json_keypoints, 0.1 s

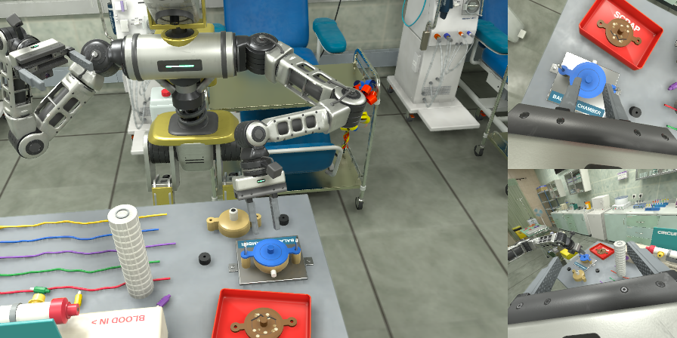R 326 -223 399, 65 75 -13, 75 -66 1, 110. L 527 207 111, 51 12 -85, 24 -97 0, 38. Camera 1296 166 867, -79 2 -61, 3 100 -2
{"right": {"points": [248.1, -312.5, 415.0, 277.5, -180.3, 398.0, 375.4, -265.7, 399.7]}, "left": {"points": [465.5, 192.1, 212.7, 533.8, 179.1, 110.7, 520.2, 235.0, 110.8]}}

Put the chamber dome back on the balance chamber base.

{"right": {"points": [247.9, -312.3, 415.0, 277.4, -180.1, 398.0, 375.3, -265.7, 399.7]}, "left": {"points": [426.1, 171.7, 218.3, 491.2, 153.1, 115.2, 482.4, 209.9, 115.4]}}
